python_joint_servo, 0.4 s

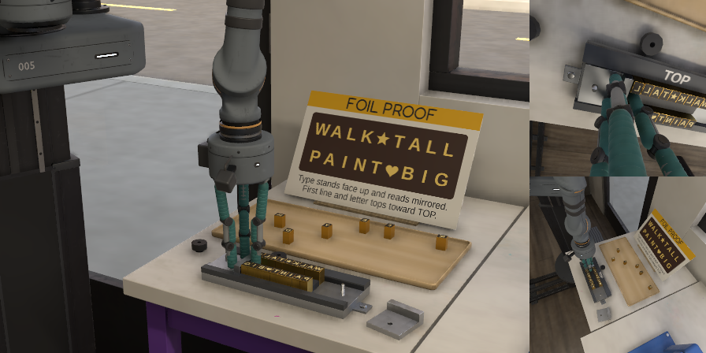R joints 10 -68 66 120 2 -8 -113, 368 221 37, 1 1 -100, 12 99 1, 27. Torso joints 867. Camera 1333 -431 587, -77 55 -34, 58 81 -1
arm.servo_j([0.166, -1.183, 1.156, 2.093, 0.043, -0.137, -1.979])
arm.gripper.move(0.027)
torso.move(0.867)

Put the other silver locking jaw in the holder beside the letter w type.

arm.servo_j([0.167, -1.185, 1.106, 2.124, 0.040, -0.114, -1.978])
arm.gripper.move(0.033)
